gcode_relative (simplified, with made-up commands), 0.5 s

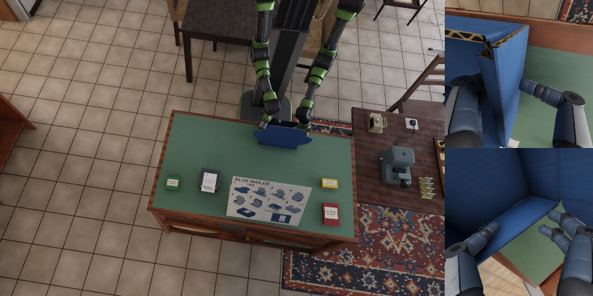R 524 -122 65, 42 -23 -88, 82 -32 47, 67, tips 0 -39 142, 12 52 145, -12 39 142. L 517 118 9, 15 -24 -96, 6 97 -23, 2, tips 0 7 124, 12 -12 129, -12 -13 129. Base. Camera 1498 -374 1797, -43 1 -90, -9 99 5

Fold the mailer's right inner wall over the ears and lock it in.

T1 G91 G1 X-0.3 Y0.1 Z-1.6 A-0.2 B0.0 C0.3 S51.9
T1 M100 (thumb) 0.0 2.9 0.6
T1 M100 (index) 0.0 -2.0 -0.2
T1 M100 (middle) 0.0 -0.8 0.3
T2 G91 G1 X0.5 Y-0.3 Z-0.4 A0.0 B0.0 C0.0 S0.0
